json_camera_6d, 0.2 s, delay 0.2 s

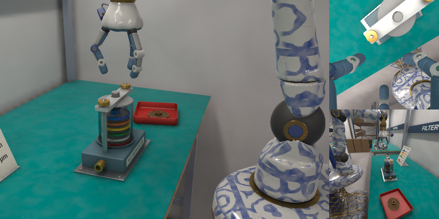R -98 -98 760, -4 93 36, 98 -3 19, 70, tips 0 -43 147, 37 21 147, -37 21 146. Base. Camera 475, 5 -93 -36
{"arm": {"position": [-0.098, -0.098, 0.760], "rotation": [-0.183, -0.365, 0.913, 0.982, -0.028, 0.186], "gripper": 0.070, "thumb": [0.000, -0.043, 0.147], "index": [0.037, 0.021, 0.147], "middle": [-0.037, 0.021, 0.146]}, "base": [0.000, 0.000, 0.000]}

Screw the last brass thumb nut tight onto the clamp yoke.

{"done": true}
